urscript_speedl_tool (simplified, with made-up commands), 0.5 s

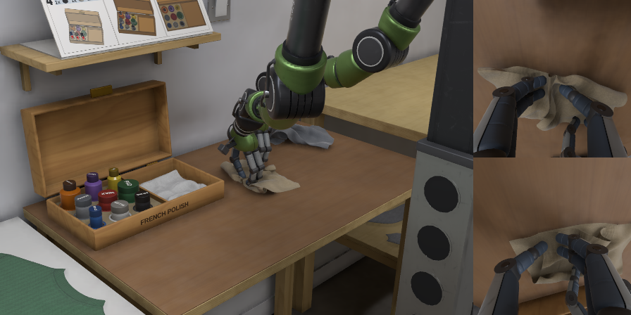R 57 687 1609, -1 97 -23, 65 -16 -74, 13, tips 0 -16 145, 12 14 147, -12 14 147. L 37 689 1501, 12 99 6, -64 3 77, 20, tips 0 20 146, 12 -17 146, -12 -18 146. Base. Camera 1527, 0 39 92, 100 -1 0

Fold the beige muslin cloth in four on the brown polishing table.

right: speedl(in_tool([0.000, 0.000, 0.000, 0.00, 0.00, 0.00]), a=5)
right: rq_move(214)
right: set_thumb([0.000, 0.000, 0.000])
right: set_index([0.000, 0.000, 0.000])
right: set_middle([0.000, 0.000, 0.000])
left: speedl(in_tool([0.000, 0.011, 0.001, 0.00, 0.00, 0.00]), a=5)
left: rq_move(176)
left: set_thumb([0.000, 0.013, -0.001])
left: set_index([0.000, -0.025, -0.001])
left: set_middle([0.000, -0.014, 0.000])
set_base([0.000, 0.000, 0.000])
